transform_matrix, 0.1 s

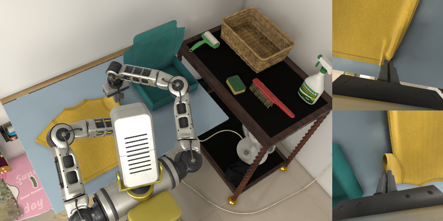R 531 -159 68, 0 0 -100, -2 100 0, 3. L 276 -108 33, 0 0 -100, 2 -100 0, 4. Base. Camera -394 256 1460, 45 -35 -82, -53 -85 7
right matrix: -1.000 -0.022 0.002 0.531 -0.022 1.000 -0.001 -0.159 -0.002 -0.001 -1.000 0.068; gripper: 0.003
left matrix: 1.000 0.016 0.001 0.276 0.016 -1.000 -0.001 -0.108 0.001 0.001 -1.000 0.033; gripper: 0.004
base: 0.000 0.000 0.000

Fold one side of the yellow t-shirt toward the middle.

right matrix: -1.000 -0.023 0.002 0.531 -0.023 1.000 0.000 -0.141 -0.002 0.000 -1.000 0.084
left matrix: 1.000 0.015 0.001 0.276 0.015 -1.000 0.000 -0.101 0.000 0.000 -1.000 0.039; gripper: 0.000
